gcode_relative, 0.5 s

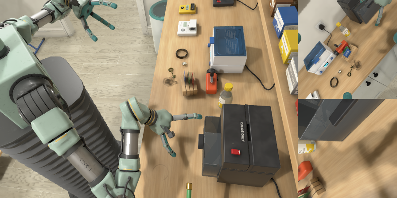R 399 -415 123, 56 -33 -76, -65 38 -65, 142, tips 0 -99 135, 87 50 135, -87 50 135. L 401 20 387, 36 -81 -46, -93 -35 -11, 142, tips 0 82 147, 71 -41 147, -71 -41 147. Camera 140 -750 918, 25 54 -80, 80 -59 -14

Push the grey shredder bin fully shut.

T1 G91 G1 X-0.2 Y-2.4 Z-41.8 A-0.2 B-0.1 C0.0 S142.1
T1 M100 (thumb) 0.0 4.8 3.0
T1 M100 (index) -5.1 -2.4 4.3
T1 M100 (middle) 5.1 -2.4 4.3
